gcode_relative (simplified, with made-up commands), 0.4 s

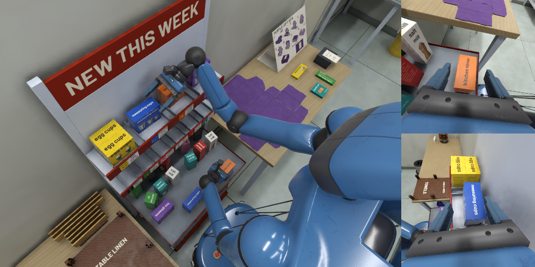R 662 38 1362, 17 79 -58, 97 -3 25, 74. L 366 -154 823, 0 -79 -61, -100 0 0, 79. Base. Camera 191 387 2160, 28 -40 -87, -74 -67 7

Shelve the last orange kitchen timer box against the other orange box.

T1 G91 G1 X-63.6 Y-49.6 Z-40.4 A1.0 B-8.6 C-4.6 S78.7
